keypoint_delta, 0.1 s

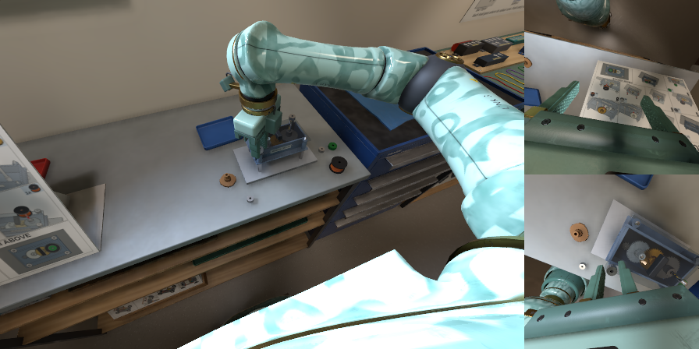R -7 354 323, 0 100 1, 48 -1 88, 25. L -422 173 88, 1 100 0, -94 1 -35, 110. Base. Head -21 55. Camera 1279, 0 82 57, 100 0 0

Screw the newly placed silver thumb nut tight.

R502501501498499519497499479 L500500500 B500500500
